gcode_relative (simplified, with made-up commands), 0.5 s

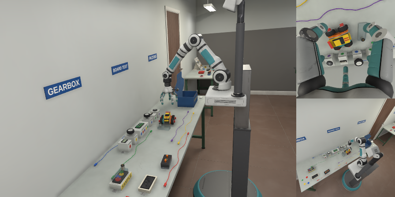R 539 -90 242, 0 0 -100, 91 42 0, 140, tips 0 -78 146, 74 -24 147, 46 63 147, -46 63 147, -74 -24 147. Base. Camera -27 1761 843, 37 -89 -28, -93 -36 -8

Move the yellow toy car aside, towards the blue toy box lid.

G91 G1 X5.3 Y-7.1 Z-17.7 A-0.1 B-0.2 C-20.4 S139.7
